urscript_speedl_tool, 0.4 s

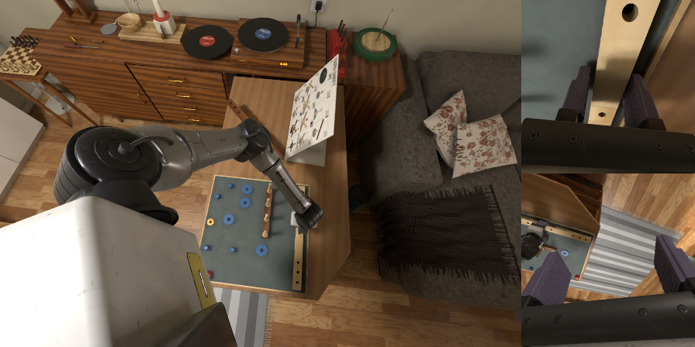R 455 394 -130, 0 100 0, 41 0 -91, 94. L 163 881 138, 0 100 -1, 99 0 -11, 39. Base. Head 66 68. Camera 907, 0 93 38, 100 0 0

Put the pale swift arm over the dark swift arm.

speedl(in_tool([0.000, 0.000, 0.000, 0.00, 0.00, 0.00]), a=5) # right
rq_move(0) # right
speedl(in_tool([0.001, 0.000, 0.007, 0.01, 0.02, 0.03]), a=5) # left
rq_move(255) # left
set_base([0.000, 0.000, 0.000])
set_head([0.00, 0.00])
